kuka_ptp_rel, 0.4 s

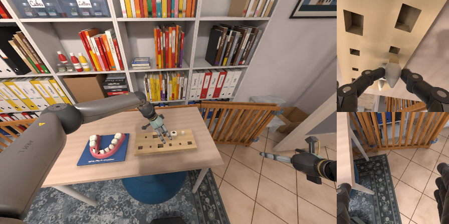R joints 22 134 -75 140 9 -16 -166, 356 -530 962, 67 -14 -73, -15 -99 5, 126, tips 0 -75 145, 23 74 147, 0 74 147, -23 74 147. L joints 86 16 -101 69 -56 9 -20, 642 -9 840, 9 -38 -92, 97 26 -1, 20, tips 0 20 145, 23 -93 137, 0 -18 146, -23 -90 139. Torso joints 703. Base. Camera 138 -9 1442, 75 -5 -66, -7 -100 0

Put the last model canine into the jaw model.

R: PTP_REL {A1 -0.03, A2 0.14, A3 0.22, A4 -0.07, A5 -0.18, A6 0.20, A7 0.25}
L: PTP_REL {A1 2.36, A2 10.21, A3 2.93, A4 14.51, A5 -2.44, A6 -8.40, A7 16.95}
L: GRIP(5.4)
L: SET_index({index_x 0.0, index_y 3.4, index_z 2.2})
L: SET_ring({ring_x 0.0, ring_y 1.7, ring_z 1.2})
SET_torso({t1 -1.4})
